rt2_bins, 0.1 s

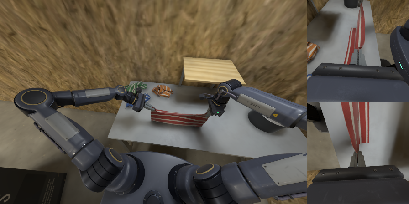R 416 -274 187, 0 0 -100, 100 0 0, 2. L 413 68 183, 0 -84 -55, -100 0 0, 2. Base. Head 8 52. Camera 47 10 728, 61 9 -79, 14 -99 0

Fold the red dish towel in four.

0 122 128 123 128 128 128 254 122 128 123 128 128 128 255 128 128 128 128 128
